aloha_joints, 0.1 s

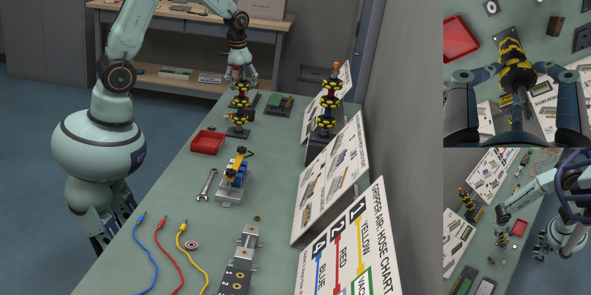R joints -37 8 112 -6 42 2, 371 275 210, 16 13 -98, 77 60 21, 62, tips 0 -38 146, 35 20 146, -34 19 146. Torso joints 280. Base. Camera 634 -1489 755, -16 89 -42, 97 21 8
[-0.640, 0.142, 1.953, -0.109, 0.735, 0.042, 0.44, 0.000, -0.038, 0.146, 0.035, 0.020, 0.146, -0.034, 0.019, 0.146, 0.280, 0.000, 0.000, 0.000]

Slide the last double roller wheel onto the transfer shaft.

[-0.641, 0.117, 1.946, -0.106, 0.767, 0.039, 0.44, 0.000, -0.040, 0.146, 0.036, 0.021, 0.146, -0.035, 0.020, 0.146, 0.280, 0.000, 0.000, 0.000]
